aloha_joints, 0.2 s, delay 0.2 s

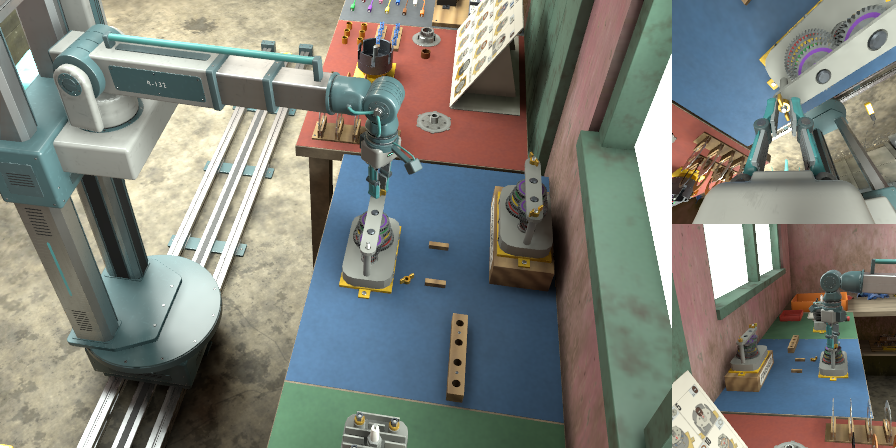R joints 9 94 97 97 0 -94 28, 694 -97 135, 0 0 -100, -60 -80 0, 14. Torso joints 628. Camera 788 -1183 1134, -12 69 -72, 99 17 0
[0.149, 1.638, 0.097, 0.097, 0.000, -1.639, 0.488, 0.15, 0.628]

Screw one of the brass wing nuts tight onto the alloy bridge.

[0.149, 1.641, 0.097, 0.097, 0.000, -1.642, 0.482, 0.33, 0.628]
